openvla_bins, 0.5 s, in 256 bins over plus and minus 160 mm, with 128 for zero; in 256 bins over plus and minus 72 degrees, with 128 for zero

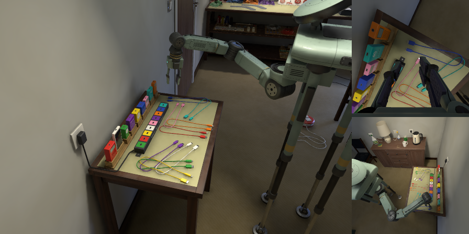R -18 -213 1527, -10 78 62, 97 -6 22, 44. Base. Camera 872, 0 -81 -58

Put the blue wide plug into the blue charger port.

131 114 165 122 146 137 93 128 128 128
